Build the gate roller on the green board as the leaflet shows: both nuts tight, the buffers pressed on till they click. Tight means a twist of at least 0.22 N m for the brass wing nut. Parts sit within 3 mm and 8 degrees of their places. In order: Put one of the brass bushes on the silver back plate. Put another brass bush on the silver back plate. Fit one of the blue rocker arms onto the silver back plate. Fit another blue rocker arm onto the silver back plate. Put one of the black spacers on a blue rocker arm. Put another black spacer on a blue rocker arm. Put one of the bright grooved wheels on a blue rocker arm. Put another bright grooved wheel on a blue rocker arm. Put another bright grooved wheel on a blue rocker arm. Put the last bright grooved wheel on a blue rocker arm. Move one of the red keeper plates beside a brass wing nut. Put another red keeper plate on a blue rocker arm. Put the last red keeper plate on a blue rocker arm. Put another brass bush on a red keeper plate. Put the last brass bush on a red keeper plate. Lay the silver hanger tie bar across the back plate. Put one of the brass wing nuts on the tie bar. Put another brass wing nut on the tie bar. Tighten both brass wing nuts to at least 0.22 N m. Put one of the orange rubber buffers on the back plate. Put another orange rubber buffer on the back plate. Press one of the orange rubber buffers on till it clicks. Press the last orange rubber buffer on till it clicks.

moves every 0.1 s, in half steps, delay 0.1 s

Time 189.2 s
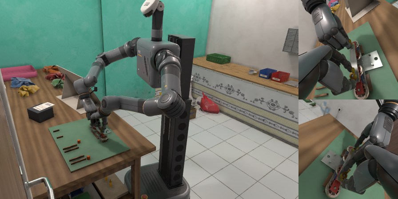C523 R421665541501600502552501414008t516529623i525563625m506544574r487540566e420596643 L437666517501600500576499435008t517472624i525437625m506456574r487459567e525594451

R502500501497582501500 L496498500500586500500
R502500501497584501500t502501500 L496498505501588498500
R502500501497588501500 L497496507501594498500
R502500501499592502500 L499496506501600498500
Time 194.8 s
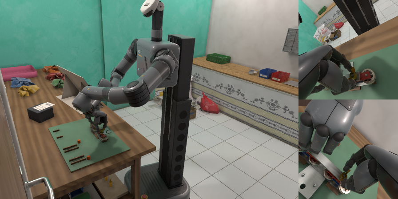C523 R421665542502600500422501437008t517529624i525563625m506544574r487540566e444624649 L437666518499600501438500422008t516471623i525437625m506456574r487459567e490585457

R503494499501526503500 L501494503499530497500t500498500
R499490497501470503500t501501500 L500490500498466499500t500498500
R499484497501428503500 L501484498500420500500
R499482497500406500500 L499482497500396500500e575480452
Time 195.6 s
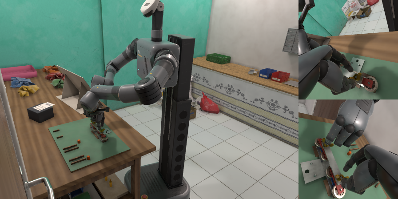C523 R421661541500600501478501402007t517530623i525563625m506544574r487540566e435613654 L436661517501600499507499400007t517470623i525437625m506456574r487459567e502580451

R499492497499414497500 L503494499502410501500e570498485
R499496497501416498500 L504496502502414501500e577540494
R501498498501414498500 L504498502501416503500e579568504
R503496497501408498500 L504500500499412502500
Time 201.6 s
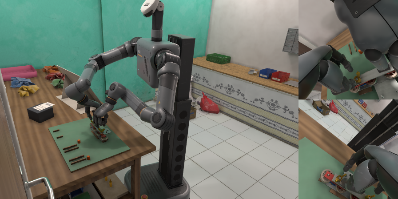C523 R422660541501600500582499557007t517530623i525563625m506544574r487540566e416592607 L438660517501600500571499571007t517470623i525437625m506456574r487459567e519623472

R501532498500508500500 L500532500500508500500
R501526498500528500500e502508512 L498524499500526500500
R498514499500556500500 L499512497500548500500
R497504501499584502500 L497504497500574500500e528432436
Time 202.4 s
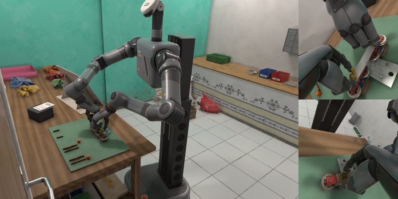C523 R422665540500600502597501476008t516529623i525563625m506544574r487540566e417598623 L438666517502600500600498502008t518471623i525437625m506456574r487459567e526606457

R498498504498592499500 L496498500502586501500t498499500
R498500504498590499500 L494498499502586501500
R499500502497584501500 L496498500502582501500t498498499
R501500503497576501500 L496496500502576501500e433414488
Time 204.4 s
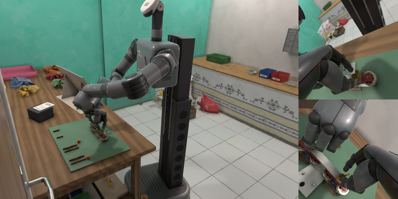C523 R421663541500600501441501419006t518531623i525563625m506544574r487540566e444624649 L436663518500600499463500407006t517469623i525437625m506456574r487459567e489577456

R499484497499408497500 L500488496502398501500e573466468
R499488497498418499500 L500492496502410501500
R499494497500424500500 L502494496502420501500
R499496497501428498500e457452475 L503494499501426503500
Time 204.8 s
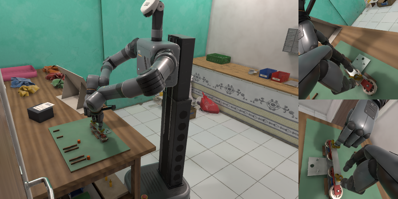C523 R421660541500600501503501400007t517530623i525563625m506544574r487540566e430606654 L436661517501600499534499406007t517470624i525437625m506456574r487459567e504570449

R501496498501430498500 L504496502501430503500e561534490
R502496496501428498500 L506498502502430501500
R503498497501420498500 L504500500500422500500e565578502
R503498497501412498500 L501500498499414502500
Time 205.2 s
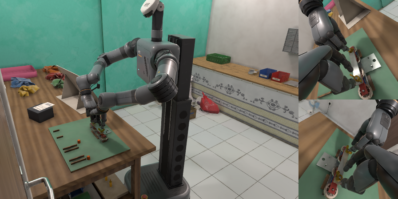C523 R421660541500600501553501415007t517530623i525563625m506544574r487540566e422598647 L437660517502600500576498436007t517470624i525437625m506456574r487459567e516575447

R503498497501402498500 L501500498498406504500
R505498498501392498500 L503500499498398504500
R505498498501386498500 L503500499498394504500e497600538
R505500498503384499500 L503500499499396502500
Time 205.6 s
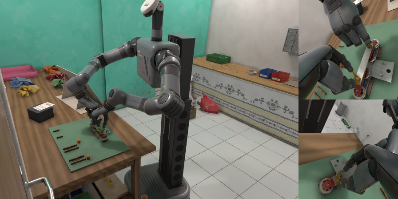C523 R422660540500600500596500473007t517530623i525563625m506544574r487540566e417596630 L438660517502600501600498501007t517470624i525437625m506456574r487459567e524594451

R504500500502384501500 L502500501497398501500
R506500502502386501500e500474410 L504500502497400501500e453596573
R504504502502420501500e499470438 L503504503497432501500
R502510501502466501500 L501508503498470499500
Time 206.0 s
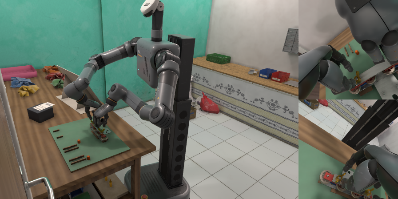C523 R423660540500600500585500552007t517530623i525563625m506544574r487540566e415593610 L438661517500600502575499566007t517470624i525437625m506456574r487459567e518614463

R500512500e499492487 L502512501
R500514500 L502514501
R500512500 L500514500
R502514501 L500514500498502499500
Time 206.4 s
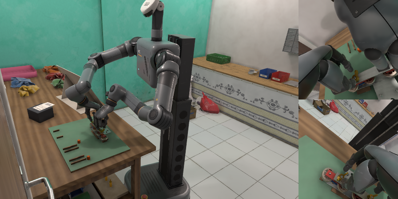C523 R422663540500600500582500557007t517530623i525563625m506544574r487540566e415590606 L438663517501600501571499571007t517470624i525437625m506456574r487459567e516618467

R500512500500516500500 L500512500500516500500
R500512500500538500500 L498512499500534500500
R498508499500568500500 L499508497500558500500
R496504498500592500500 L496502498500582500500e530424441
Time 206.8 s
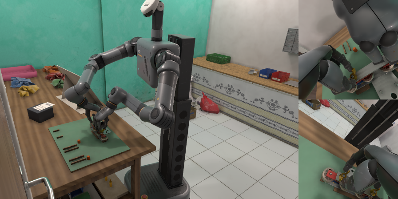C523 R423665540500600501591500541007t517530623i525563625m506544574r487540566e416592608 L438666517501600500582499558007t517471624i525437625m506456574r487459567e518615464

R496502500500602500500 L497500497500592500500t499500500
R497500503498602499500t500499501 L497498497502592501500e520408450
R497500503498598499500 L496498498502590501500t498499500
R497500503498596499500 L496498498502588501500
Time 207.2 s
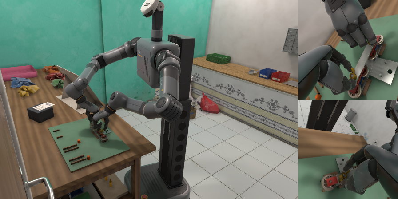C523 R422665540500600501595500469008t516529624i525563625m506544574r487540566e416595624 L438666517502600500600498496008t518471624i525437625m506456574r487459567e523599453

R498500504498592499500 L496498500502586501500
R500498504498588499500t502501500 L496498500502584501500e450412485
R501500503499578502500 L496498500502576501500t498499499
R501500503499564502500t502501499 L496496500503564499500t499498499
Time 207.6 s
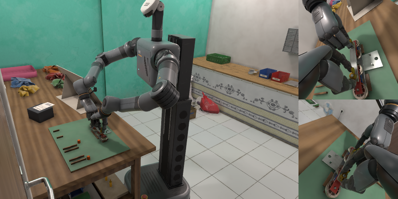C523 R421665541501600501556501417008t516529624i525563625m506544574r487540566e419596642 L437666517501600500578499438008t517471624i525437625m506456574r487459567e518582448

R501500503498558499500t502501499 L496498500501558498500
R502500501498556499500 L496498500500556500500e435448513
R502500501497554501500 L495498502498556499500e456482511
R502498501499554502500t502501500 L498498504498556499500e469514511
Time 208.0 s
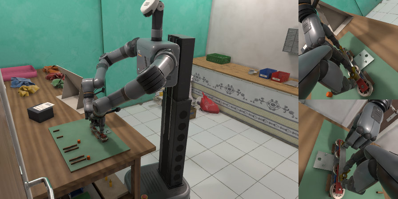C523 R421665541501600501516501401008t516529623i525563625m506544574r487540566e424599650 L436666517500600500546500411007t517470623i525437625m506456574r487459567e504567449

R502500501499558502500 L498498504500564500500
R502502501499574502500t502501500 L499498506501582498500
R502500501499588502500 L501498507501598498500
R501500503499596502500 L503498508501606498500
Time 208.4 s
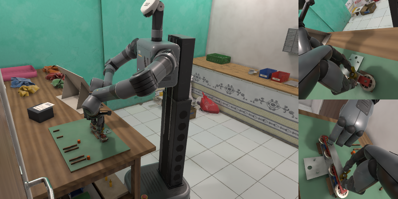C523 R421666541501600501468501405008t517529623i525563625m506544574r487540566e433610654 L436666517500600499495499400008t517470623i525436625m506456574r487459567e497572452

R502500501499598502500 L503498508501610498500t499499500e423526547
R504500502499602502500 L504498506501614498500
R504498502501586503500 L505498504499596497500
R502494501501532503500t501502500 L501494503498536499500e474500519
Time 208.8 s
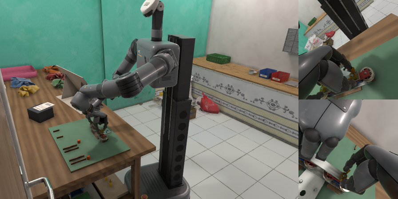C523 R421665542501600499413501450008t517529623i525563625m506544574r487540566e447627646 L437666519500600501425501434008t516471624i525436625m506456574r487459567e482578460

R501490498502474501500 L500490500498472499500
R499486497502430501500t501502500e454452550 L499484497500422500500t500498500e550480461
R499482497500406500500e440430559 L499482497500396500500e572474450
R499482497500400500500e432416551 L497482497500388500500t501500500e581468450
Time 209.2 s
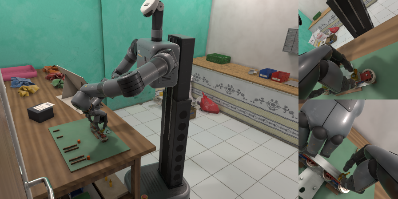C523 R421664541500600501429501430006t518531624i525563625m506544574r487540566e446625647 L436664518500600500447500415006t516470623i525437625m506456574r487459567e484576459

R499482497498402499500t499499500e431410533 L500484496502390501500t501501500e579464458
R499486497498412499500e437416514 L500488496502404501500e568464469
R499488497499422497500e444426499 L500490496502416501500e554466480
R499492497501428498500 L501494498501424503500e546476485
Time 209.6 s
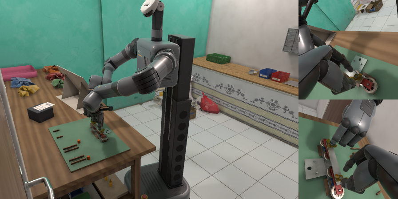C523 R421661541500600501489501401007t517530624i525563625m506544574r487540566e432608654 L436661517501600499519499402007t517470624i525437625m506456574r487459567e500569451

R499496497501432498500 L502496501501430503500
R501498498501436498500e475472483 L506496502502436501500e560536487
R503498499501434498500e470474463 L506498502502436501500
R503498497501424498500 L504500500500426500500
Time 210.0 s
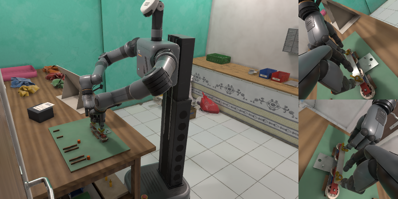C523 R421660541500600501538501407007t517530624i525563625m506544574r487540566e423598650 L437660517502600500564499423007t517470624i525437625m506456574r487459567e510569448

R502498496501416498500 L503500497499416502500
R503498497501406498500 L502500496498408504500
R503498497501394498500 L501500498498402504500
R505498498501388498500 L500500500499396502500
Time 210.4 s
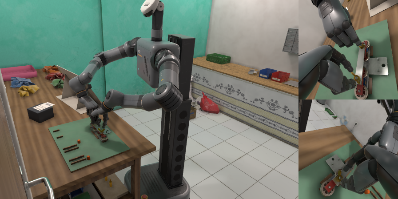C523 R421660540500600500586500449007t517530624i525563625m506544574r487540566e417594637 L438660517502600500597498476007t517470624i525437625m506456574r487459567e521584449

R505500498502386501500e485482393 L502500501499396502500e480600541
R504500500502384501500 L502500501499396502500
R504500502502384501500e498476403 L504500502497396501500e452598564
R503500503504410502500 L506500502496420500500
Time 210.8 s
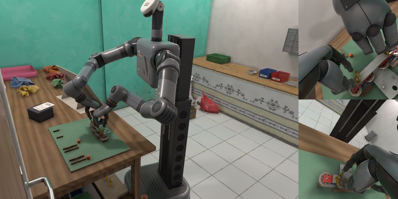C523 R422660540501600499595500530007t517530624i525563625m506544574r487540566e415592615 L438661517501600502587498549007t517470624i525437625m506456574r487459567e519605457

R501500503504454502500 L503498503496460500500
hold
L500500500
hold
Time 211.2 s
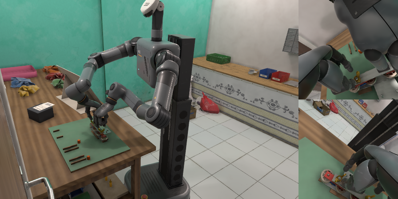C523 R423660541500600501582499558007t517530624i525563625m506544574r487540566e415590606 L438660517501600500571499571007t517470624i525437625m506456574r487459567e513615464

R498512499500514500500 L500514500500512500500
R498534499500538500500 L498536499500534500500
R498538499500556500500t500502499i500498499 L499538497500548500500t500498499i500503499
R497522501500564500500t500506498i499493498m500500499r500500499 L499520497500554500500t500493498i499507498m500500499r500500499
